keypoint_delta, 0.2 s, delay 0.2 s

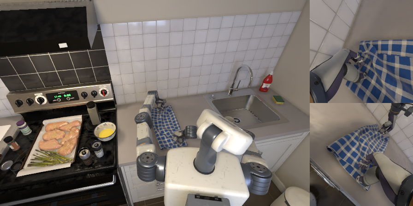R 149 950 733, 2 100 -5, -44 5 90, 26, tips 15 27 125, 24 68 126, 6 67 125, -10 40 66, -22 39 60. L 27 949 1097, -8 99 -9, -57 -12 -81, 23, tips 15 -27 124, 24 -65 125, 6 -66 125, -10 -40 67, -22 -39 60. Base. Camera 1878, -1 62 78, 100 2 0

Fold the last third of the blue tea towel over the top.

R504502486493500500505500496t500500500i500498500m500500500r500500499l501500500 L503501512501499494499500506t500500500i500497500m500500500r500500500l500500500
